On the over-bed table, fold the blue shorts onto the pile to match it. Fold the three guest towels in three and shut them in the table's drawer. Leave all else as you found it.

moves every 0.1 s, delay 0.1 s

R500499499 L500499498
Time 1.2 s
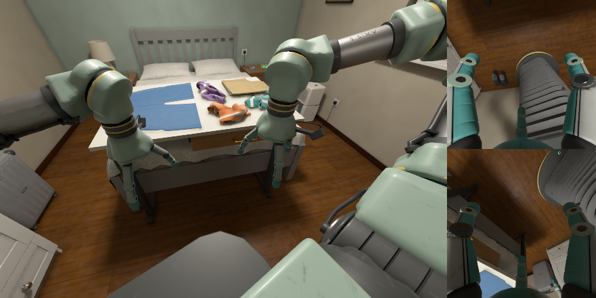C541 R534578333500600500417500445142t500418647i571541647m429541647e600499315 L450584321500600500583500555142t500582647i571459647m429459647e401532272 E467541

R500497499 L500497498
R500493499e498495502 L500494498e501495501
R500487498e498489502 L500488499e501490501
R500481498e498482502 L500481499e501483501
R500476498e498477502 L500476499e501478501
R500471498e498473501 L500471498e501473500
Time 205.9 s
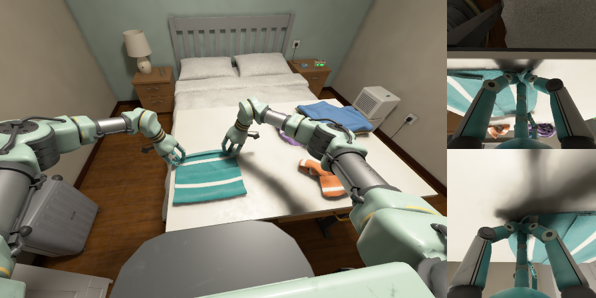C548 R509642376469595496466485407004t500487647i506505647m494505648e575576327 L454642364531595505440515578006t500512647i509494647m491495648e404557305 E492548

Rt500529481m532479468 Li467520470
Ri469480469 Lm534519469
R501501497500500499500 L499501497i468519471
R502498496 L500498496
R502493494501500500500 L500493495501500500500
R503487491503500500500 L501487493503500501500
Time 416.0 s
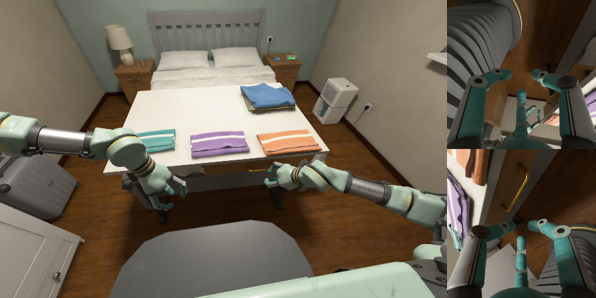C548 R554648347464579549513556418025t500480646i518510645m482510645e632587278 L462626312532594492440527575040t500528647i524486647m476486647e386538291 E492548

R505513518506495506500
R503514518506495506500m497502502
R502516518506495507500
R501518517507495507500
R501518516507496507500
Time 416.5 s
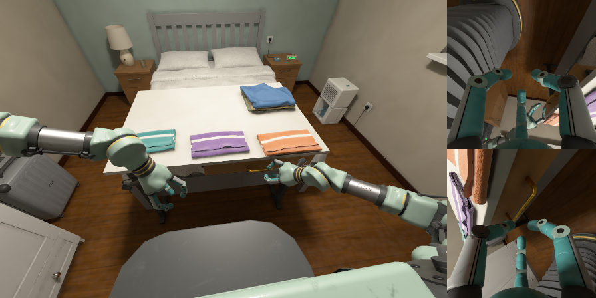C548 R556655356453570553513565425028t500478647i518511646m481511647e631589277 L462626312532594492440527575040t500528647i524486647m476486647e386538291 E492548

R500515513506496506500
R500511510505497504500
R500506506
hold
hold
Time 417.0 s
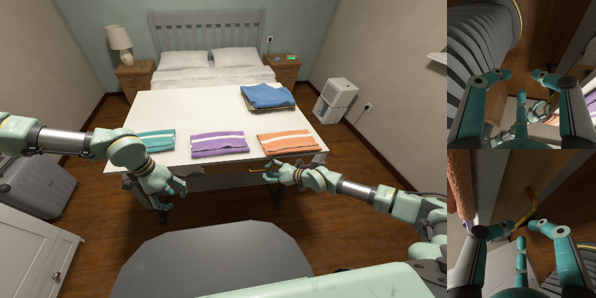C548 R556661362444562555511572431028t500478647i519511646m481511647e628591281 L462626312532594492440527575040t500528647i524486647m476486647e386538291 E492548

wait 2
R499499499
R498500500500500501500
R496501501
R493504504
R491507506
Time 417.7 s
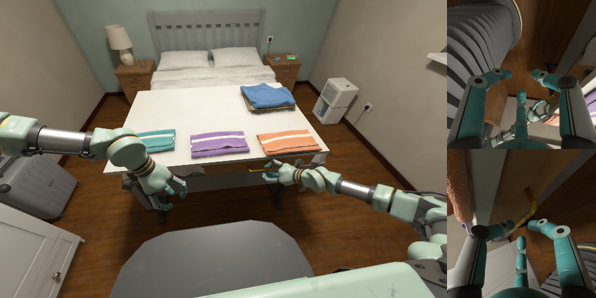C548 R556662363444561555511572431028t500478647i519511646m481511647e627591281 L462626312532594492440527575040t500528647i524486647m476486647e386538291 E492548

R489509508
R488510509500501500500
R489509509
R490507507
R493504504
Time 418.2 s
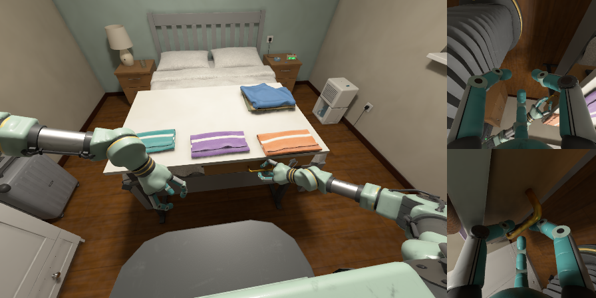C548 R551666366444561556510572431028t500478647i519511646m481511647e622596285 L462626312532594492440527575040t500528647i524486647m476486647e386538291 E492548

hold
hold
hold
hold
hold
Rt500503500i498498500m503498500
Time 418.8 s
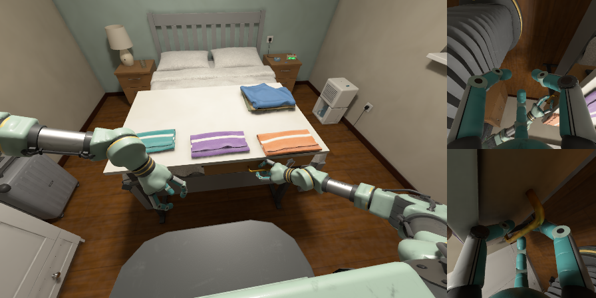C548 R550668368444561556510572431028t500478647i519511646m481511647e621597286 L462626312532594492440527575040t500528647i524486647m476486647e386538291 E492548

Rt500505500i496498500m504497500
R499499499t500505500i496498500m505497500
Rt500505500i496498500m505497500
Rt500505500i496497500m505497500
Rt500505500i496497500m505497500
Rt500505500i496497500m505497500
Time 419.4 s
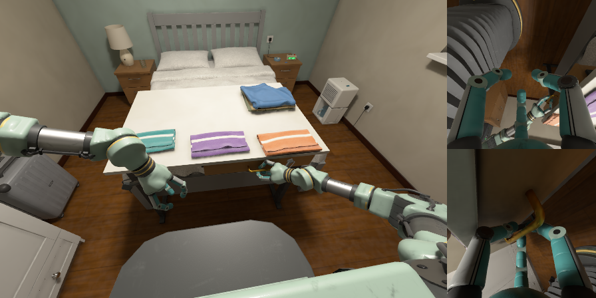C548 R550668368444561556510572431015t500485647i514508646m486508647e621597286 L462626312532594492440527575040t500528647i524486647m476486647e386538291 E492548

Rt500505500i496498500m506497499
Rt500505500i496498500m506496499
Rt500500499i496498500m506496499
Rt500499499i496497500m505496499
Ri495497500
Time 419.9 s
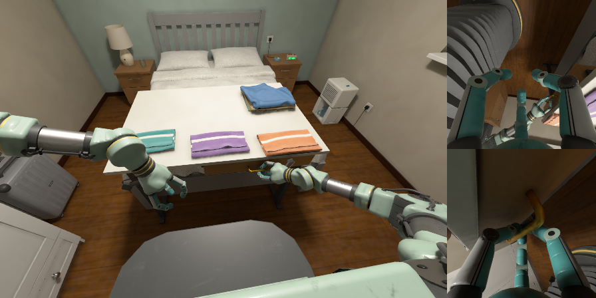C548 R550668368444561556510572431003t500490647i508505647m493506648e621597286 L462626312532594492440527575040t500528647i524486647m476486647e386538291 E492548

Rt500511496i489494493m512491492
Rt500521488i477488481m524485480
Rt500529481i469483469m534480467
Rm532480468
Ri470484472
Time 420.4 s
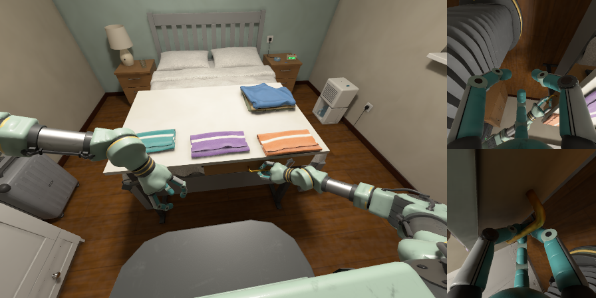C548 R550668368444561556510572431000t500492646i505502645m495504647e620597286 L462626312532594492440527575040t500528647i524486647m476486647e386538291 E492548

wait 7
R501498498
hold
hold
hold
R501497494
R502497490
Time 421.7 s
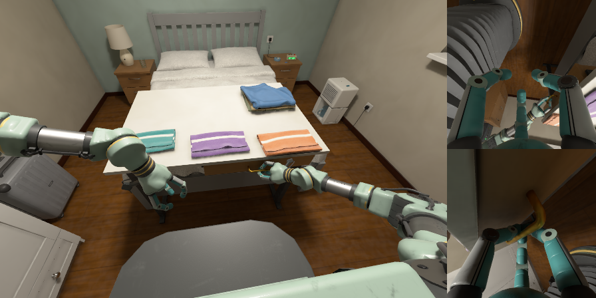C548 R550668368444561556510572431000t500493646i505502645m496504646e620597286 L462626312532594492440527575040t500528647i524486647m476486647e386538291 E492548

R503497484499500500500
R503497480498500500500
R504497477498500499500e509497490
R504497477498500499500e509497489
R504497477497500499500
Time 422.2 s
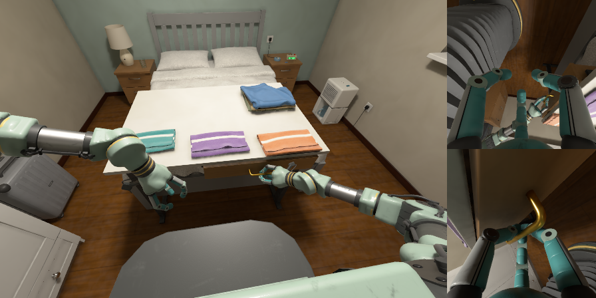C548 R551668361444563554511570430000t500493646i505502645m496504646e623597282 L462626312532594492440527575040t500528647i524486647m476486647e386538291 E492548

R504497477497500500500
R504497477496500500500
R504497477496500500500
R504497477496500499500
R504497477496500499500
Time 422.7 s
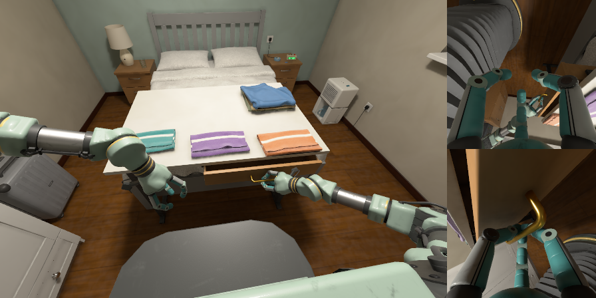C548 R552668352445566551512567426000t500493646i505502645m496504646e627596277 L462626312532594492440527575040t500528647i524486647m476486647e386538291 E492548

R504497476496500499500
R504497477496500500500
R504497477496500500500
R505497477496500500500
R505497477496500499500
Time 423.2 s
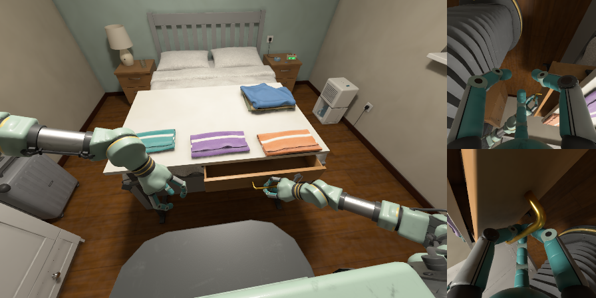C548 R553668343445569547512562423000t500493646i505502645m496504646e630595272 L462626312532594492440527575040t500528647i524486647m476486647e386538291 E492548

R505497477496501499500
R504497477495501499500
R505497477495500500500
R505497477496500500500
R505497478496500500500
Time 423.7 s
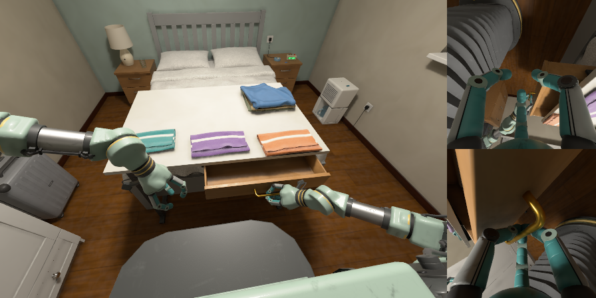C548 R554668334446573542513557418000t500493646i505502645m496504646e633593268 L462626312532594492440527575040t500528647i524486647m476486647e386538291 E492548

R504497480
R504496485497500499500
R503497490
hold
hold
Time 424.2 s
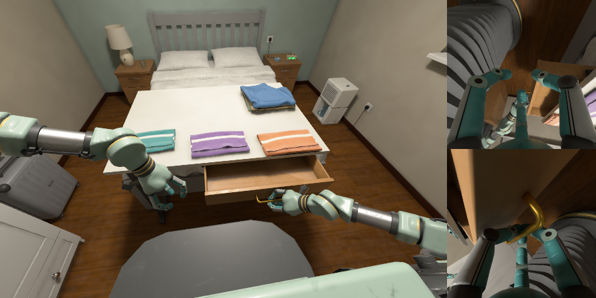C548 R555668328447575539513553416000t500493646i505502645m496504646e635591265 L462626312532594492440527575040t500528647i524486647m476486647e386538291 E492548

hold
B499500500
B490500500
B475500500
B460500500
B452500500
B455500500
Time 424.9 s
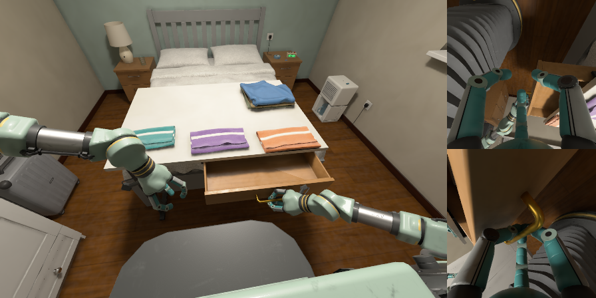C549 R555668326447575539513553416000t500493646i505501645m496503646e635590262 L462626310532594491440528575040t500528647i524486647m476486647e387537288 E492548

B467500500
B485500500
hold
hold
hold
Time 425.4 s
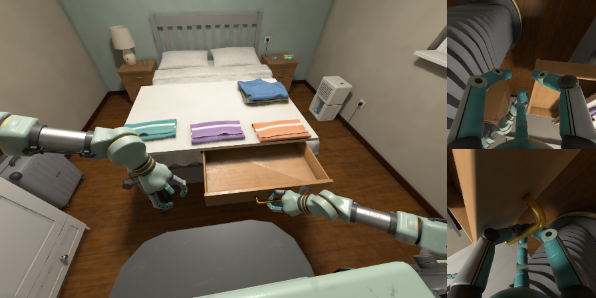C548 R555668329447575539513553416000t500494645i505502645m496505646e634591268 L462626314532594492440527576040t500528647i524486647m476486647e386538294 E492548

hold
R501494495
hold
hold
hold
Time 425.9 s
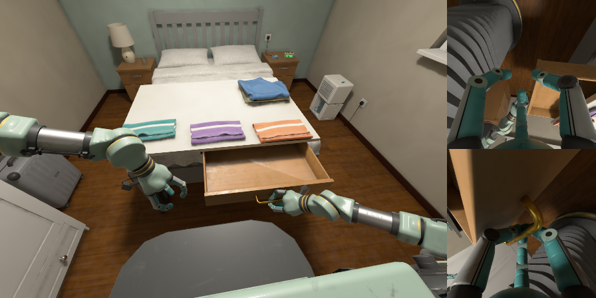C548 R555668328447575539513553416000t500494645i505502645m496504646e634591265 L462626312532594492440527575040t500528647i524486647m476486647e386538291 E492548

hold
hold
hold
R500498496
R500498494
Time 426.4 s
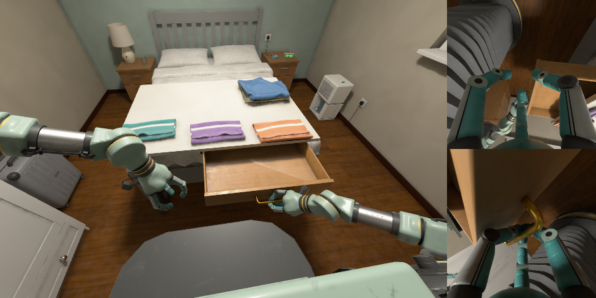C548 R555668328447575539513553416000t500494645i505502645m496505646e635590265 L462626312532594491440527575040t500528647i524486647m476486647e386538291 E492548

R500498490
R501497486
R501497484
R502497484
R501497486
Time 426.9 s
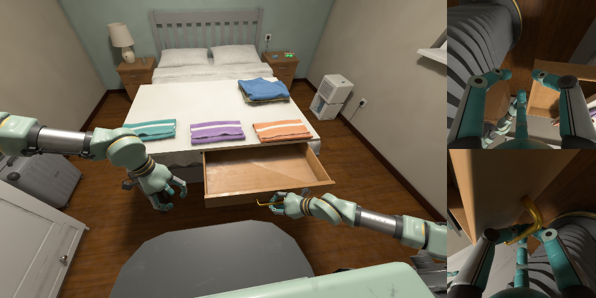C548 R556668325447575539513553416000t500494645i505502645m496504646e635590262 L462626312532594491440527575040t500528647i524486647m476486647e386538291 E492548

R501497488
hold
hold
hold
hold
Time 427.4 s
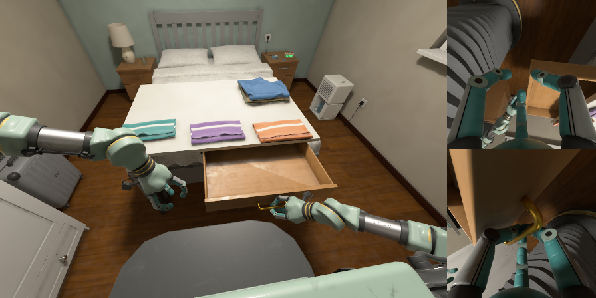C548 R556668321447575539513553416000t500494645i505502645m496504646e636590260 L462626312532594492440527575040t500528647i524486647m476486647e386538291 E492548

R500497497t500521485i473485476m528482474
Rt500508493i487494489m513491488
Rt500491500i506504499m493502498
R500496497499500500500t500486501i512508501m486506500
R500497497
Rt500492502m488504503
R500499499t500495501m494502501
R500499499t500496501m498501501
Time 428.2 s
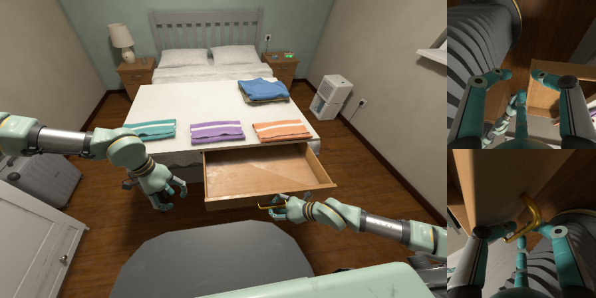C548 R556668321447575539513553416022t500481646i517509646m483510646e637589261 L462626313532594492440527575040t500528647i524486647m476486647e386538292 E492548

Rt500496501m501500500
Rm501500500
hold
Rt500498500
hold
R501498499t500499500
R504493497
R508488494
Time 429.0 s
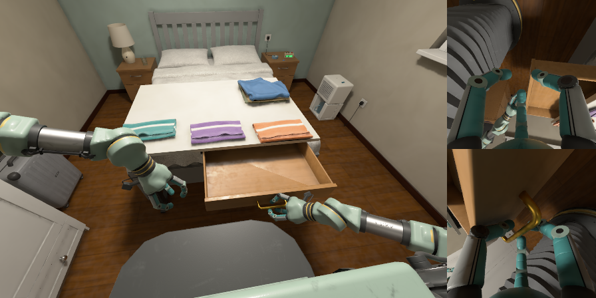C548 R557668321447575539513553416027t500478647i518510646m481511647e637589261 L462626313532594492440527575040t500528647i524486647m476486647e386538292 E492548

R511484491t500501500
R512482489
R512481490t500502500
R511483491
R507488494
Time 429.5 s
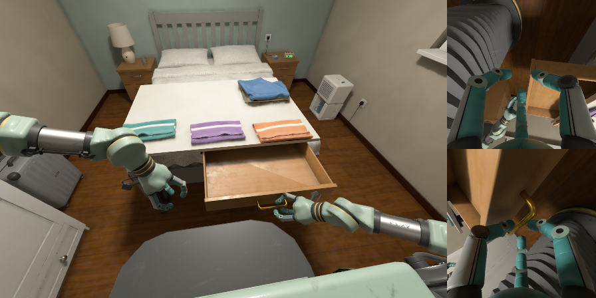C548 R561661318447575539513552416026t500478647i518510646m481511647e641581259 L462626312532594492440527575040t500528647i524486647m476486647e386538291 E492548

R503493496
hold
hold
hold
R499493500497501500500t500492500i507504501m493504500 L498499501501500500500t500508500i507496500m493496500
R497485502493503500500t500483500i515509501m486508500 L496498503502500500500t500510500i509495500m491495500
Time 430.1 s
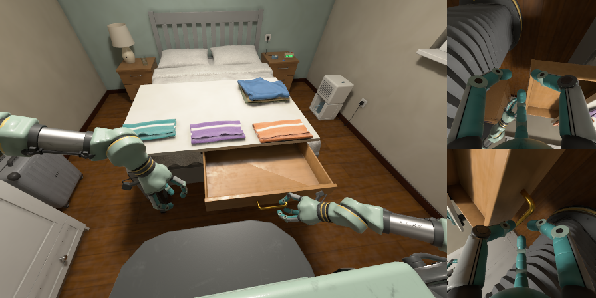C548 R563659317447575538513552416026t500479647i518510646m481511647e642576258 L462626312532594492440527575040t500528647i524486647m476486647e386538291 E492548

R494475506488505500500i514508500 L492498507504500500500
R491469508485507501500 L490497510505500499500
R488467510483508501500 L489497512506500499500
R486467511482508501500 L489497513506500499500
R483469513484508501500 L488498513506500500500
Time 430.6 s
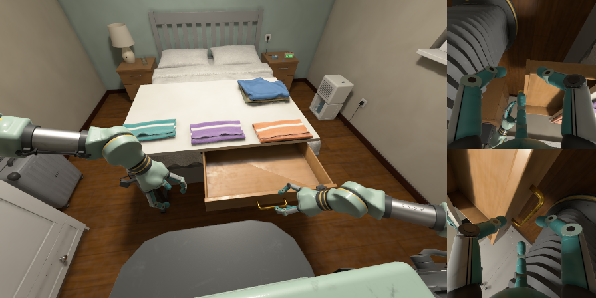C548 R561649319449581529506537407058t500462647i532518647m468518647e642573263 L459626316533594497440523577060t500538647i533481647m467481647e384538289 E492548

R481471514487507501500 L488499514506500500500
R478473517491507500500 L488499515505500500500
R475474520493507499500e482518531 L488499516505500500500
R471475523495507499500 L487499517504500500500
R467475525495507499500 L487499518504500500500
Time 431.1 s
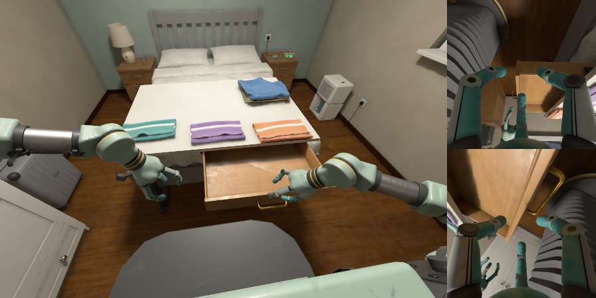C548 R552637326451585519495519402059t500462647i533519646m468519647e637578273 L454625323533594504441517579060t500538647i533481647m467481647e382538287 E492548

R464477527495507499500 L486499518504500499500
R462477528495508498500 L487499518504500499500
R460480528495508498500 L486499518504500499500
R459482528495507498500 L487499519504500500500
R459485527495507499500 L487499519504500500500
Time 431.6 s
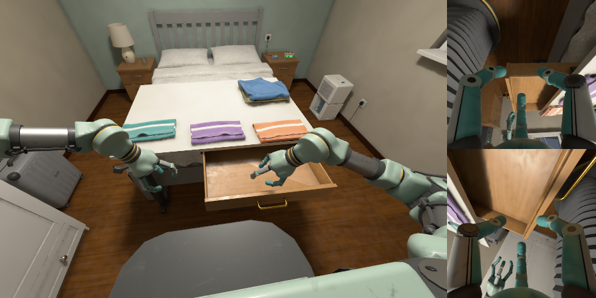C548 R537628338455588517484511402059t500462647i533519646m468519647e624586292 L449626331534594509441513580060t500538647i533481647m467481647e380539285 E492548

R459488526495507499500 L488498519504500500500
R460492525496507499500 L489498519504500500500
R461496523496505499500 L489498519504500500500
R461498522498504499500 L489499519504500500500e503503504
R461499521498503500500 L490499519504500500500e503503504
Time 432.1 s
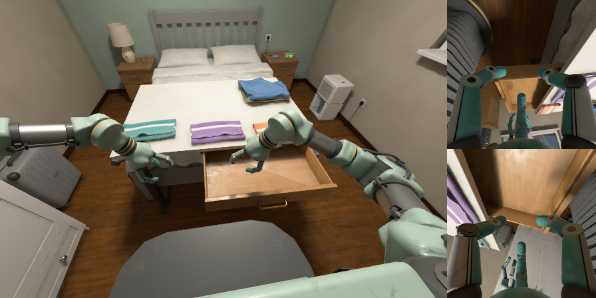C548 R520624349458590515474504403059t500462647i533519646m468519647e605588309 L443625340534593515441509580060t500538647i533481647m467481647e380540284 E492548

R460499520 L490500519504500500500e505503506
R459500519499502500500 L490500519504500500500
R458501518499502499500 L490500519504500500500
R457501518499503499500 L490499520504500500500
R456502517499503500500 L491499520504500500500
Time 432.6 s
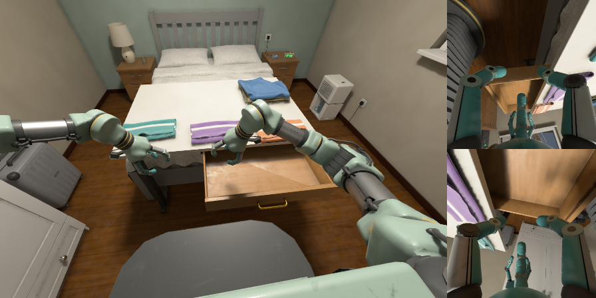C548 R502624359459590514471501404059t500462647i533519646m468519647e586588319 L438626349534592520441504581060t500538647i533481647m467481647e381541285 E492548

R457503515499502500500 L491500519
R464503513499502500500 L493499516503500500500
R472502509 L495499512
R485501505 L498499506502500500500
hold
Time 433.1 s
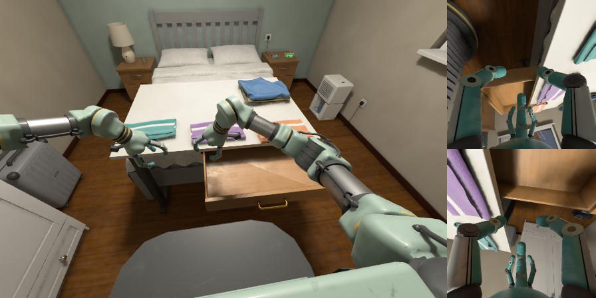C548 R485626365461591513468499405059t500462647i533519646m468519647e568587324 L435626358534591524441501581060t500538647i533481647m467481647e383544287 E492548

hold
L502498499
R501499499
hold
hold
hold
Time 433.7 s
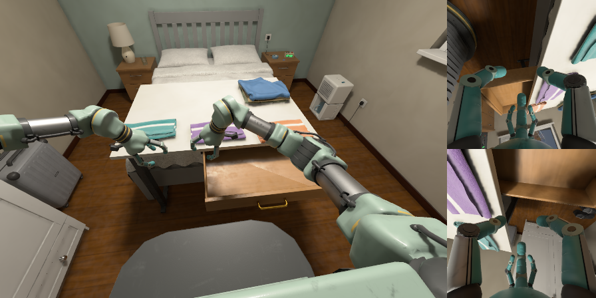C548 R482626366460591513468500405059t500462647i533519646m468519647e566587324 L434626359534591524441500581060t500538647i533481647m467481647e383544287 E492548

L502498499
R502499499
hold
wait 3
L501499499 B504506500
R501498499 B511516500
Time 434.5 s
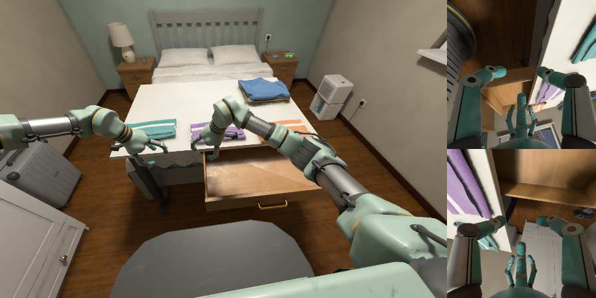C548 R483626366460591513468500405059t500462647i533519646m468519647e566587324 L435626359534591524441500581060t500538647i533481647m467481647e383544287 E492548

B519529500
B525539500
B531548500
B535554501
B536557501
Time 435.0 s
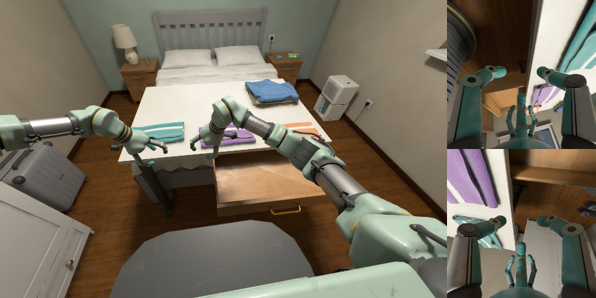C548 R482626366460591513468500405059t500462647i533519646m468519647e564587325 L434626359534591524441500581060t500538647i533481647m467481647e382545288 E492548

L502497498 B535555500
B533551500
B530545500
B524537500
B517526500
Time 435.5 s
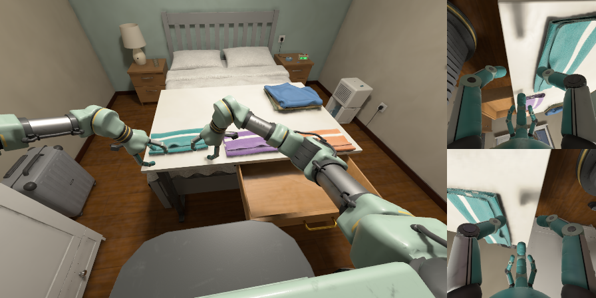C548 R483626366461591513468500405059t500462647i533519646m468519647e568587324 L435626359534591524441500581060t500538647i533481647m467481647e384544287 E492548

R503498498 B508513501
hold
hold
hold
hold
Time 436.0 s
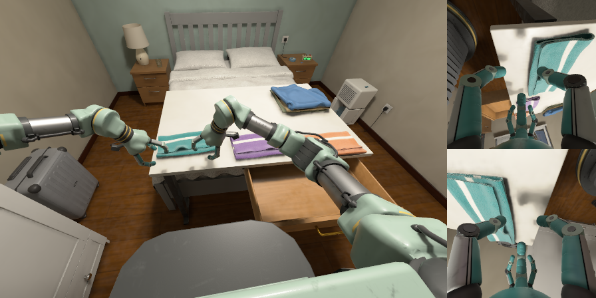C548 R484626366460591513468500405059t500462647i533519646m468519647e568587324 L436626358534591525441500581060t500538647i533481647m467481647e383543287 E492548

hold
hold
hold
hold
hold
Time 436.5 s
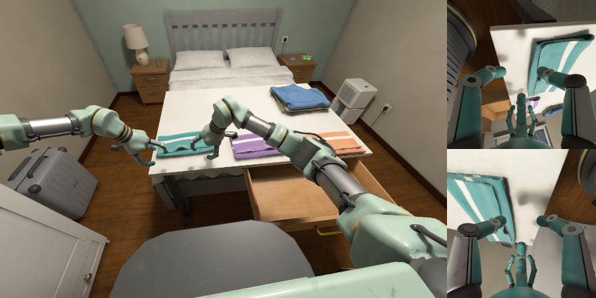C548 R483627366461591513468500405059t500462647i533519646m468519647e567587324 L435626359534591524441501581060t500538647i533481647m467481647e383544287 E492548

hold
hold
R499502505 L502502504
R499505511 L503505510
R498510519 L505510518
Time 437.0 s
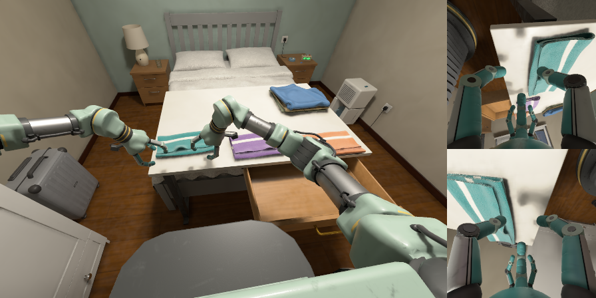C548 R483627366460591513468500405059t500462647i533519646m468519647e566587324 L435626359534591525441500581060t500538647i533481647m467481647e383544288 E492548

R497513525 L505514524
R496516529 L506516528
R496515530 L506517528
R496513525 L505514524
R497509519 L504510518
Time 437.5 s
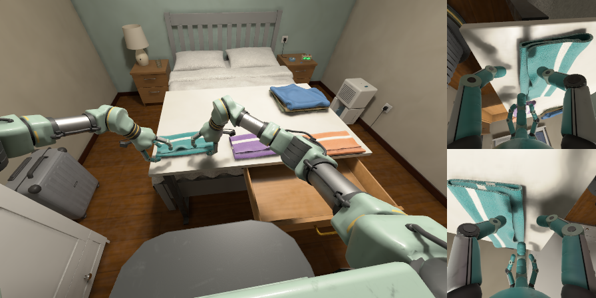C548 R481633377460591513468499405059t500462647i533519646m468519647e558586325 L436633370534591524441501581060t500538647i533481647m467481647e391551295 E492548

R499505510 L503505510
hold
hold
hold
L501498498
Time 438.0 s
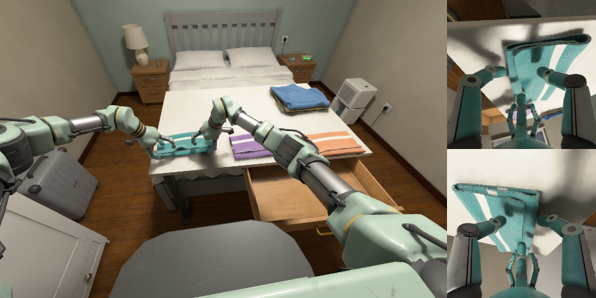C548 R480636383460591513468500405059t500462647i533519646m468519647e554585325 L437636375534591524441501581060t500538647i533481647m467481647e395554298 E492548

hold
hold
hold
L500497498
hold
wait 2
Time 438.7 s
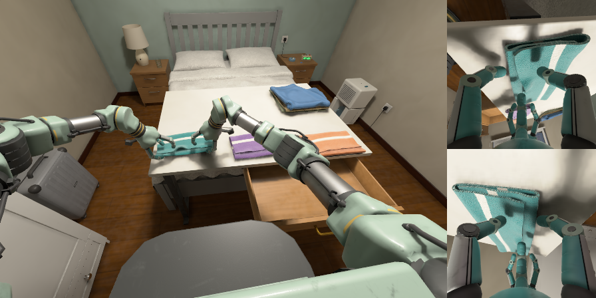C548 R480636383460591513468500405059t500462647i533519646m468519647e554585325 L437636375534591525441500581060t500538647i533481647m467481647e395554298 E492548

R501501499500501501500 L502502499
R501504498 L502506499500499500500
R501508498 L502509499
R501509498 L502509498
R501509499 L501509498
R501508499 L501508498
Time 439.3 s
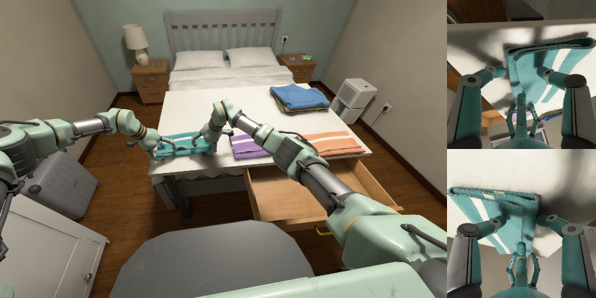C548 R480639382460591513467499406059t500462647i533519646m468519647e554587324 L437639375534591525441501580060t500538647i533481647m467481647e396556299 E492548

R501505499 L501505499
hold
Ri501501501
hold
Ri502501501
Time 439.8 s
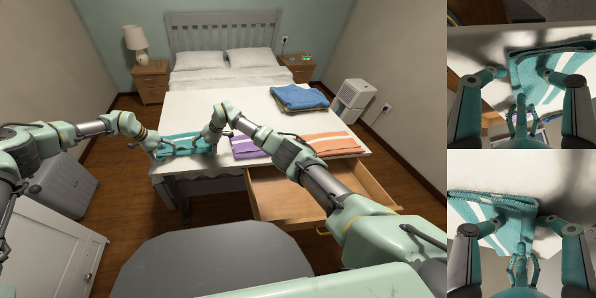C548 R480640383460591513467499406058t500462647i531518646m468519647e553588324 L437640375534591525441501580059t500538647i531481646m467481647e396558299 E492548

Rt500505500i498499501m504498500 Lt500495500i498502501m504502500
R501501500t500506500i497498501m505497500 L500501500i497502501m505503500
R501501501t500506500 L499502501t500494500i497502501
R502501502t500506500i497497501m505497500 L499501501t500494500i497503501m505503500
R502500502t500506500i497497501m505497500 L499501501t500494500i497503501m505503500
R502500502t500506500i497497501m505497500 L499501501t500494500i497503501m505503500
